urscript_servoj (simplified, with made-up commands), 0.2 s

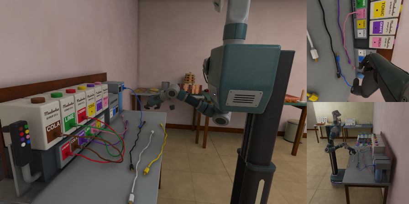R joints -23 26 30 132 17 -64 -38, 389 -441 974, 22 -68 -70, 95 32 -1, 17, tips 17 25 107, 17 69 108, 6 44 74, -10 40 66, -22 39 59. Torso joints 781. Base. Camera 261 660 1290, 10 -97 -23, -99 -11 3
servoj([-0.4052, 0.4464, 0.5187, 2.2959, 0.2906, -1.1168, -0.6582])
rq_move(211)
set_thumb([0.017, 0.025, 0.107])
set_index([0.017, 0.069, 0.108])
set_middle([0.006, 0.044, 0.074])
set_ring([-0.010, 0.040, 0.066])
set_little([-0.022, 0.039, 0.059])
set_torso([0.781])
set_base([0.000, 0.000, 0.0000])

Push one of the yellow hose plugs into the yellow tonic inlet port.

servoj([-0.4029, 0.4455, 0.5147, 2.2949, 0.2871, -1.1167, -0.6575])
rq_move(210)
set_index([0.017, 0.069, 0.107])
set_little([-0.021, 0.039, 0.059])
set_base([0.000, 0.000, -0.0002])
